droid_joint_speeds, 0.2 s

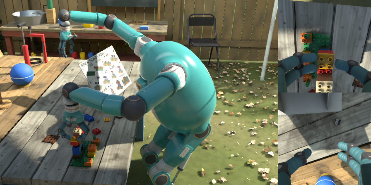R joints 125 92 -85 79 106 -100 -37, 522 -456 279, 1 0 -100, 61 79 1, 54, tips 0 -36 146, 12 35 147, -12 35 146. L joints 94 72 -62 99 -92 91 31, 536 266 113, 2 4 -100, 95 -32 1, 33, tips 0 27 130, 12 -23 131, -12 -23 130. Torso joints 388. Base. Camera 542 1441 887, -22 -87 -43, -97 25 0

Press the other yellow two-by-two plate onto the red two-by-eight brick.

[0.00, 0.00, 0.00, 0.00, 0.00, 0.00, 0.00, 0.58, 0.000, 0.000, 0.000, 0.000, 0.000, 0.000, 0.000, 0.000, 0.000, 0.00, 0.00, 0.00, 0.00, 0.00, 0.00, 0.00, 0.67, 0.000, 0.006, 0.000, 0.000, -0.011, 0.000, 0.000, -0.010, 0.000, 0.000, 0.000, 0.000, 0.00]
